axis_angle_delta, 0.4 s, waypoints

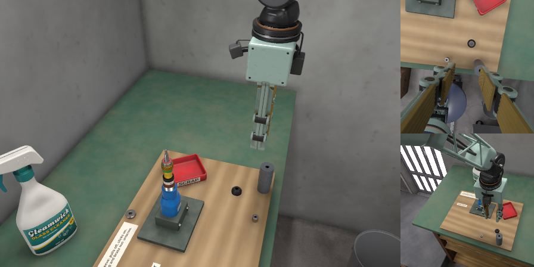R 614 -158 256, 1 -1 -100, 0 -100 1, 48. Camera 555 454 727, 25 -74 -62, -95 -32 0

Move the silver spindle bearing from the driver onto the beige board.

position: 10.2 11.4 1.2; rotation: 0.87 0.45 0.20 0.7
